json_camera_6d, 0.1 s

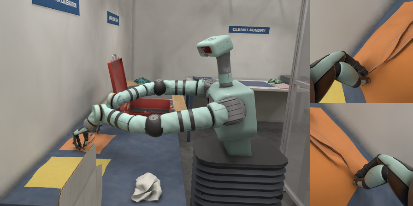R -320 155 1523, -5 97 23, -100 -7 7, 0, tips 13 29 105, 18 40 105, 4 42 106. L -349 208 1319, -4 97 22, 99 6 -10, 3, tips 12 -26 105, 18 -42 105, 3 -41 105. Base. Camera 528, 4 -97 -23
{"right": {"position": [-0.320, 0.155, 1.523], "rotation": [-0.085, 0.223, -0.971, -0.995, -0.069, 0.071], "gripper": 0.000, "thumb": [0.013, 0.029, 0.105], "index": [0.018, 0.040, 0.105], "middle": [0.004, 0.042, 0.106]}, "left": {"position": [-0.349, 0.208, 1.319], "rotation": [0.115, -0.218, 0.969, 0.993, 0.060, -0.104], "gripper": 0.003, "thumb": [0.012, -0.026, 0.105], "index": [0.018, -0.042, 0.105], "middle": [0.003, -0.041, 0.105]}, "base": [0.000, 0.000, 0.000]}

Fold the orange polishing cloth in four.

{"right": {"position": [-0.321, 0.155, 1.523], "rotation": [-0.085, 0.224, -0.971, -0.995, -0.068, 0.071], "gripper": 0.000, "thumb": [0.013, 0.043, 0.100], "index": [0.017, 0.033, 0.102], "middle": [0.004, 0.037, 0.103]}, "left": {"position": [-0.350, 0.213, 1.320], "rotation": [0.114, -0.219, 0.969, 0.993, 0.060, -0.103], "gripper": 0.000, "thumb": [0.013, -0.041, 0.101], "index": [0.017, -0.035, 0.102], "middle": [0.004, -0.040, 0.104]}, "base": [0.000, 0.000, 0.000]}
